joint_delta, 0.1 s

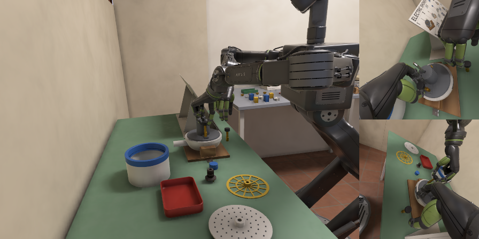R joints 96 39 -99 126 73 -50 30, 371 -11 126, 0 0 -100, 44 90 0, 68, tips 15 5 124, 24 89 126, 6 89 126, -10 40 66, -22 39 59. L joints 102 52 -105 113 84 -43 20, 475 118 146, 2 -6 -100, -69 72 -6, 16, tips 14 -32 124, 24 -62 126, 6 -64 126, -10 -41 57, -21 -41 51. Torso joints 393. Base. Camera 519 1033 457, 6 -95 -31, -100 -4 -7

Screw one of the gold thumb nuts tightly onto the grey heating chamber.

R503499499500502501500499t500500500i500499500m500500500r500500500l500500499 L432523562443691520174485t501481494i498512496m500513494r500498499l500499499 B500500500
